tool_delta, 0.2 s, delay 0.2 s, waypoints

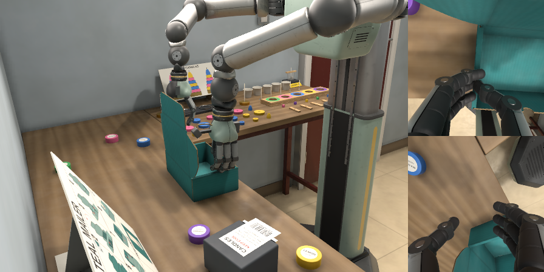R -113 430 1255, -6 99 -11, 100 6 -1, 56, tips 0 -38 145, 23 37 147, 0 36 147, -23 36 147. L 27 472 941, -8 100 -4, -42 1 91, 0, tips 0 4 143, 23 5 141, 0 -8 147, -23 -6 144. Base. Camera 566, -2 37 93, 100 5 0

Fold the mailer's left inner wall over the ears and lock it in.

R550412517498504493509t500496500i500504500m500503500r500503500 L502502468500503498503t500508502i500486506m500498499r500495503 B500500500
